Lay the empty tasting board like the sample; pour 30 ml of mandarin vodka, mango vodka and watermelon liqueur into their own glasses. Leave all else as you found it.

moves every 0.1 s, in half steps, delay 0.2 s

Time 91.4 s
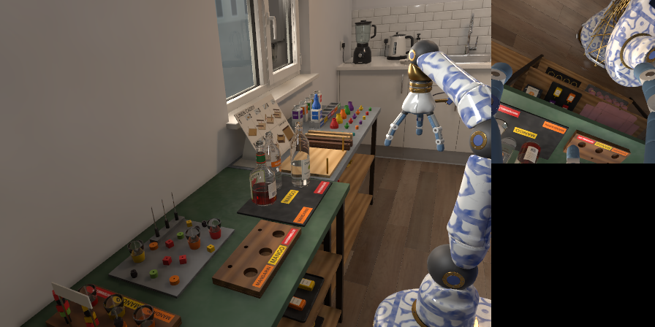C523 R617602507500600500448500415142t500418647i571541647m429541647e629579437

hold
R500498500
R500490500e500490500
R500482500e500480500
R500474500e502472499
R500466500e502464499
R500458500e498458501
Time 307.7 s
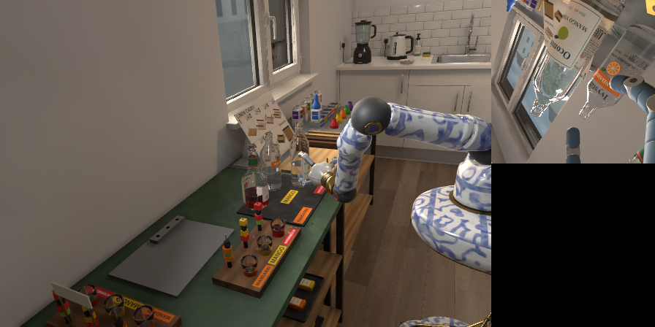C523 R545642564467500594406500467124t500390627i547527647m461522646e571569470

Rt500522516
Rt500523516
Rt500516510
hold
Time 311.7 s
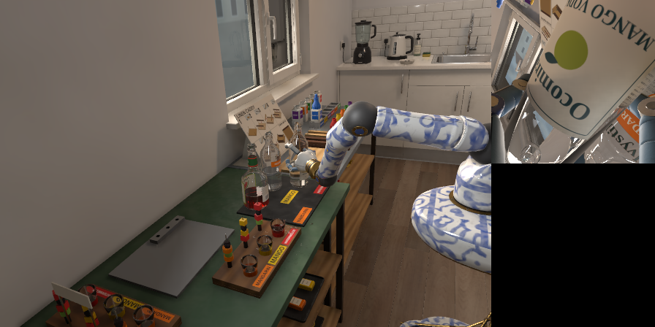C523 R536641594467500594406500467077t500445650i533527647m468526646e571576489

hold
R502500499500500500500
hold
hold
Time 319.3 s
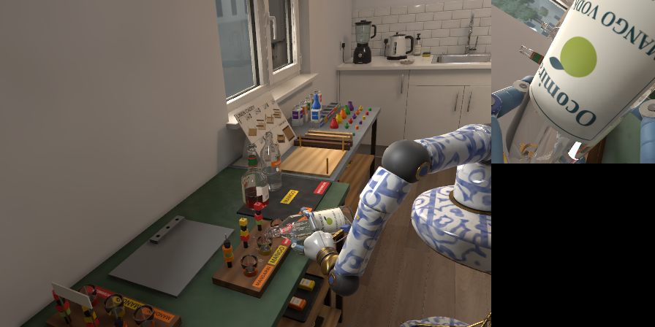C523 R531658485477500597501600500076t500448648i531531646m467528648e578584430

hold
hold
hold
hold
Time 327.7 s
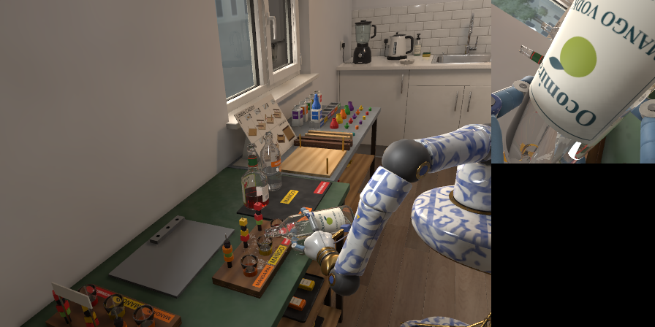C523 R531659485477500597501600500076t500448648i531531646m467528648e578584430

R503502501499500503500
R500504500499500504500
R500502500499500503500
hold
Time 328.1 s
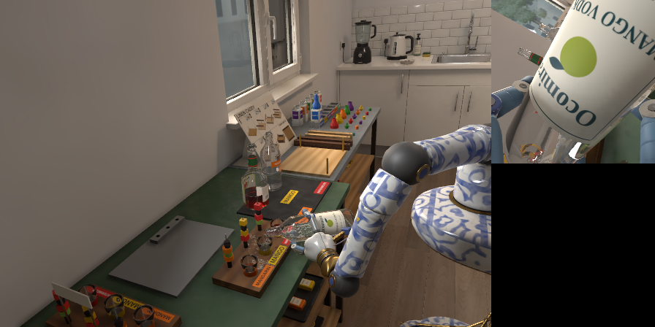C523 R531660485477500597496600499076t500448648i531531646m467528648e578585430

hold
hold
hold
hold
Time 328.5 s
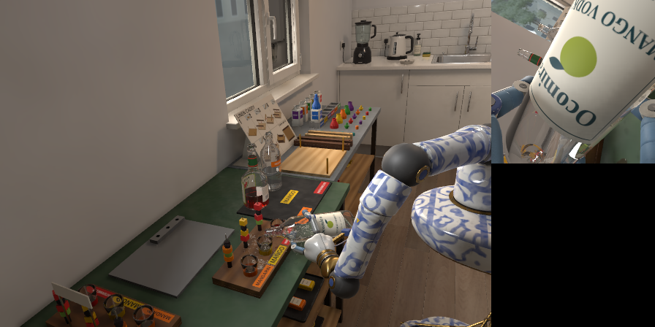C523 R531660485477500597495600499076t500448648i531531646m467528648e578586430

hold
hold
hold
hold
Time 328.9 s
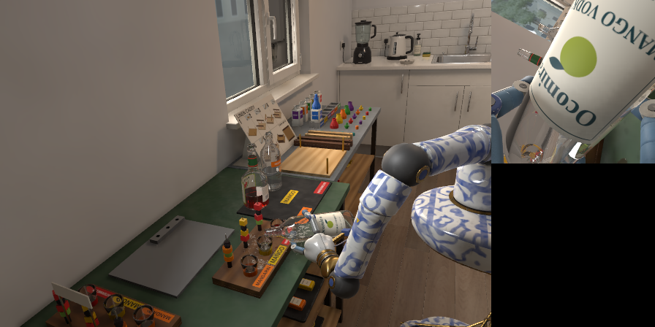C523 R531660485477500597495600499076t500448648i531531646m467528648e578586430

hold
hold
hold
hold
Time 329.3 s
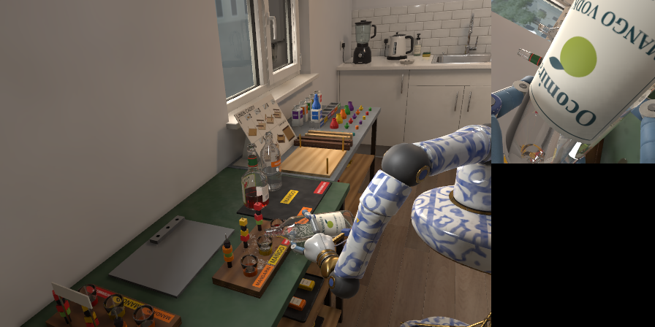C523 R531660485477500597495600499076t500448648i531531646m467528648e578586430

hold
hold
hold
hold
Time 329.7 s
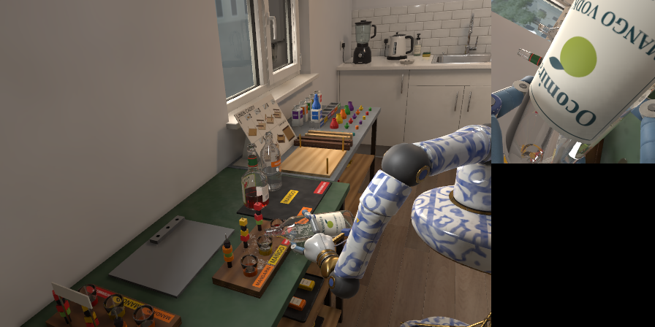C523 R531660485477500597495600499076t500448648i531531646m467528648e578586430

hold
hold
hold
hold
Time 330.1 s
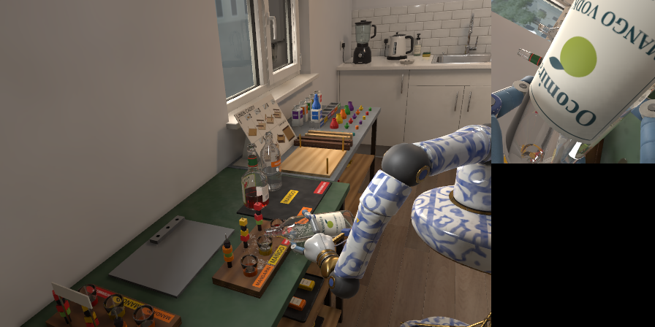C523 R531660485477500597495600499076t500448648i531531646m467528648e578586430

hold
hold
hold
hold
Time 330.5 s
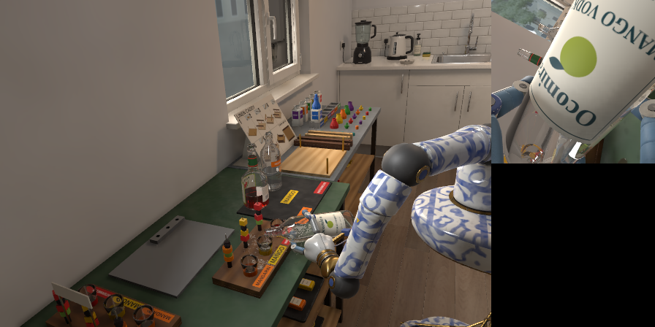C523 R531660485477500597495600499076t500448648i531531646m467528648e578586430

hold
hold
hold
hold
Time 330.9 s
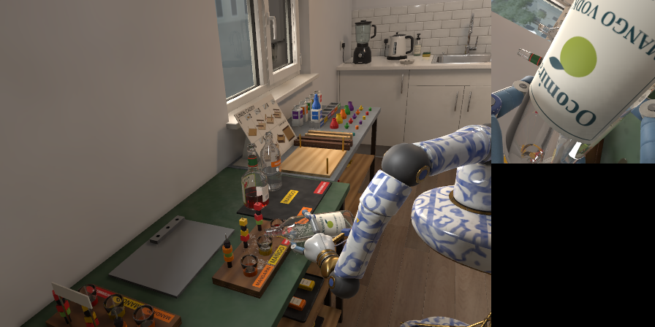C523 R531660485477500597495600499076t500448648i531531646m467528648e578586430

hold
hold
hold
hold
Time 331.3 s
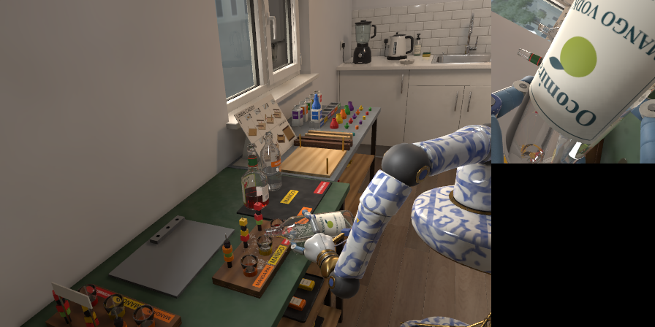C523 R531660485477500597495600499076t500448648i531531646m467528648e578586430

R503498501
R503498503
R506496504
R508496504
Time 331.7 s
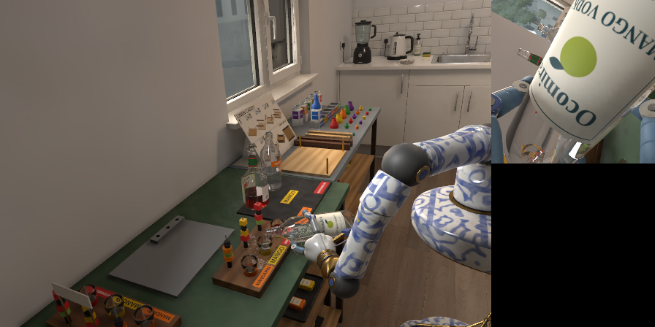C523 R531661485477500597495600499076t500448648i531531646m467528648e578586430

R508496504
R506496504
hold
R503498503
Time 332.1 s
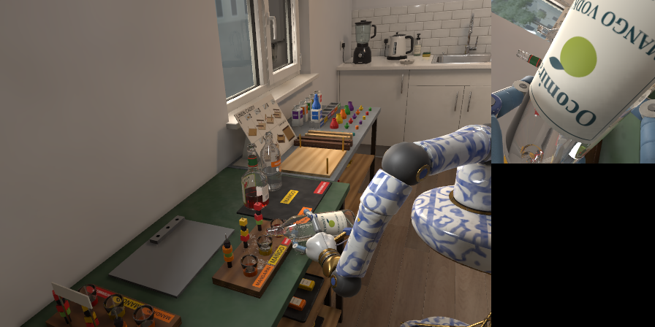C523 R532660486477500597495600499076t500448648i531531646m467528648e578585430

hold
hold
R502496499
hold
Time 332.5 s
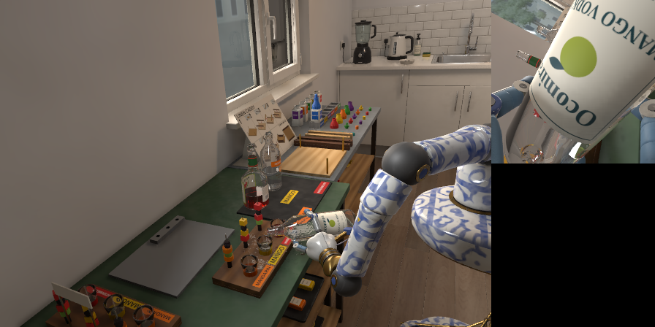C523 R533661487477500597495600499076t500448648i531531646m467528648e578585430

hold
hold
hold
hold
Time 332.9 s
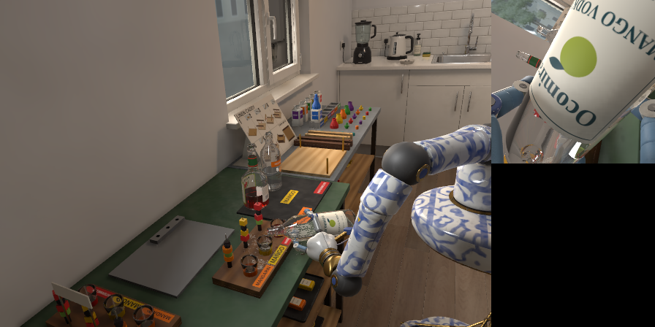C523 R533661487477500597495600499076t500448648i531531646m467528648e578585430

hold
hold
hold
R500494500
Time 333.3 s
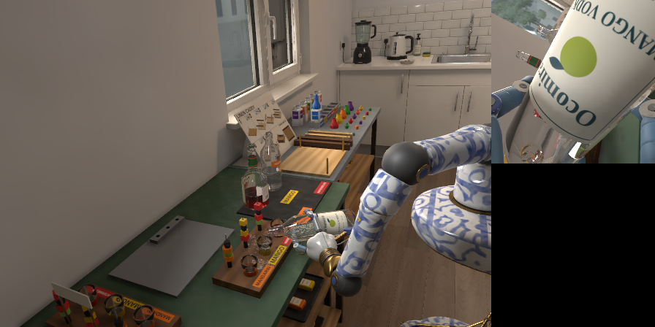C523 R533661487477500597495600499076t500448648i531531646m467528648e578585430

R500490500
hold
hold
hold
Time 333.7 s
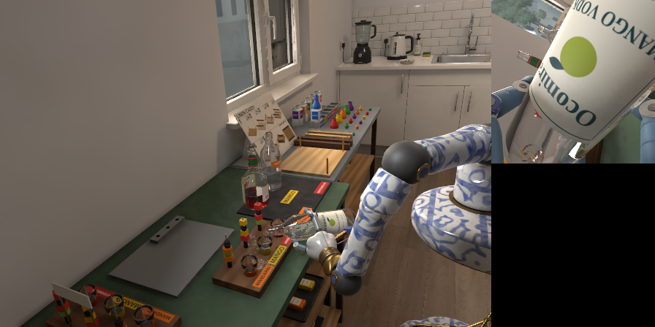C523 R533660487477500597495600499076t500448648i531531646m467528648e578584430

hold
hold
hold
hold
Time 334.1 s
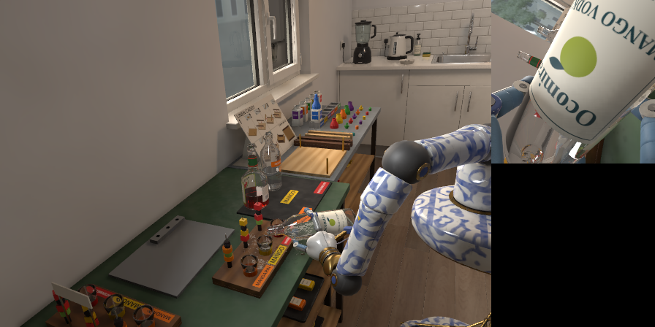C523 R533660487477500597495600499076t500448648i531531646m467528648e578584430

hold
hold
hold
R503494501
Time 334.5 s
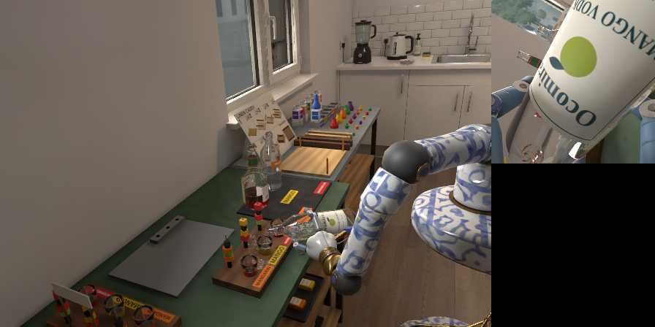C523 R533660487477500597495600499076t500448648i531531646m467528648e578584430

hold
R500496500
hold
hold
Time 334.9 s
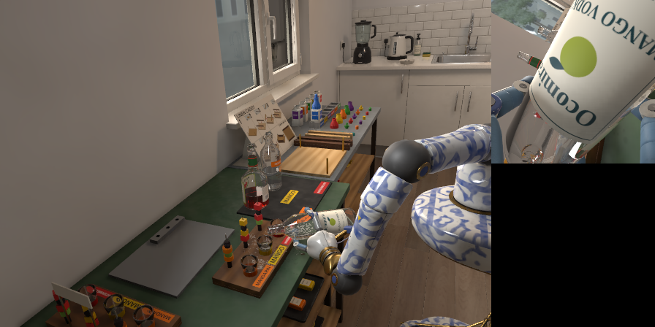C523 R533659487477500597495600499076t500448648i531531646m467528648e578584430

hold
R502494499501500496500
hold
hold
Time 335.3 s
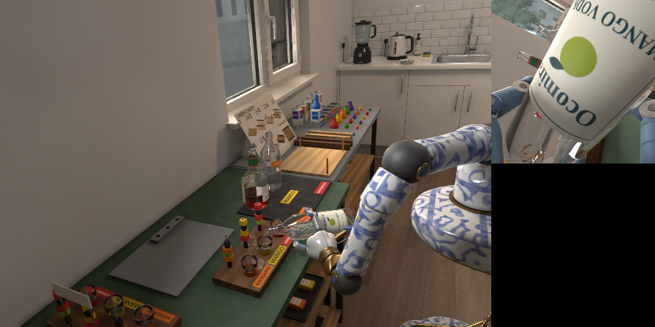C523 R533659487477500597495600499076t500448648i531531646m467528648e578584430

hold
R500496500501500496500
R500494500
hold
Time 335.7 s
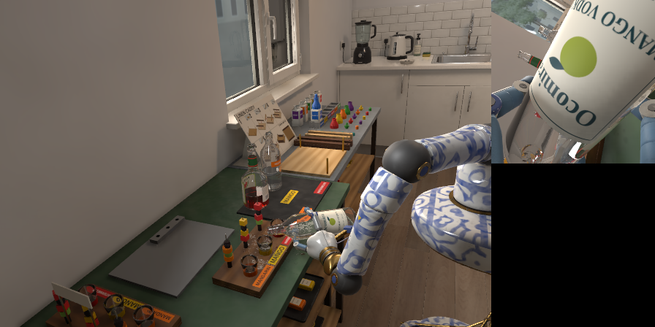C523 R533659487477500597496600499076t500448648i531531646m467528648e578584430

hold
hold
R501496502499500496500
R501494502
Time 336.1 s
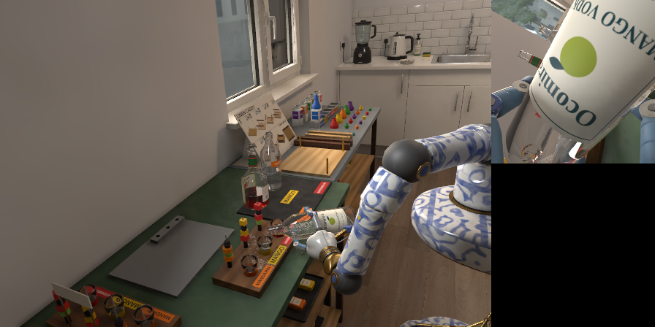C523 R533659487477500597497600499076t500448648i531531646m467528648e578584430

hold
R502496499
hold
hold
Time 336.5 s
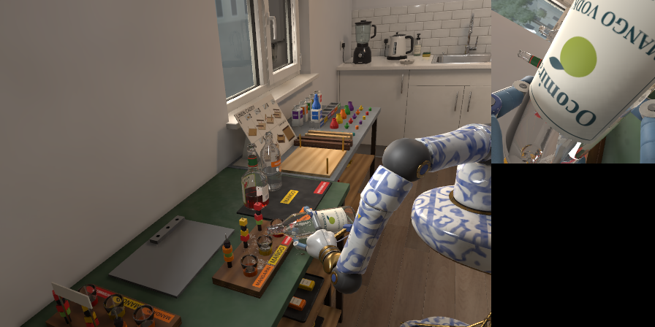C523 R533659487477500597497600499076t500448648i531531646m467528648e578583430

hold
R500496500501500496500
hold
hold
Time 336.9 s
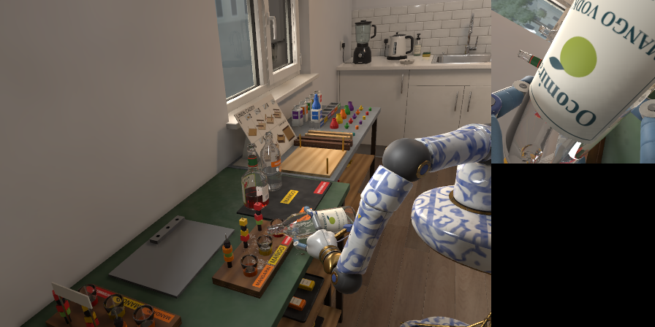C523 R533659487477500597498600499076t500448648i531531646m467528648e578583430

hold
R502494499501500496500
hold
hold
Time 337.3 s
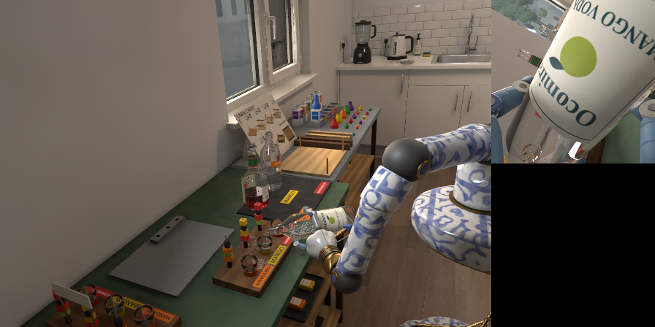C523 R533658487477500597499600500076t500448648i531531646m467528648e578583430

hold
R501502502499500503500
R501506502498500507500
R500504500498500505500
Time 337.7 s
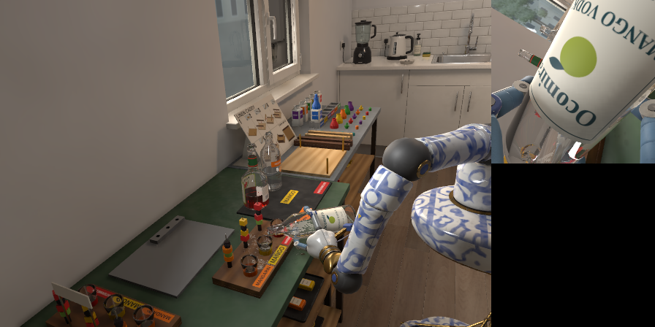C523 R533658487477500597499600500076t500448648i531531646m467528648e579583430

hold
R500502500499500503500
R500504500498500505500
R500502500499500503500
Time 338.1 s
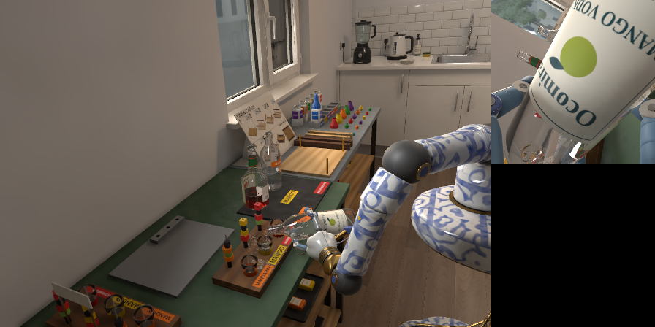C523 R533660487477500597494600499076t500448648i531531646m467528648e578584430

hold
hold
hold
hold
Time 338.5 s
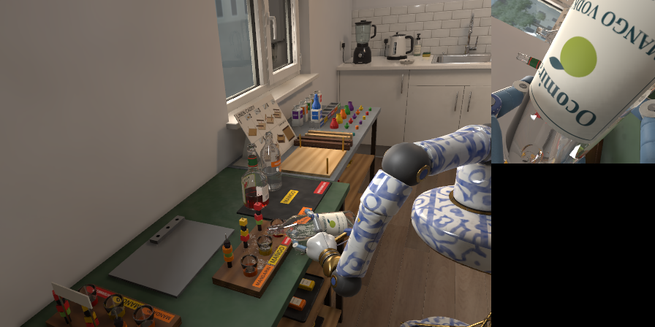C523 R533661487477500597491600498076t500448648i531531646m467528648e578585430

hold
hold
R502498499501500496500
R502500499501500491500
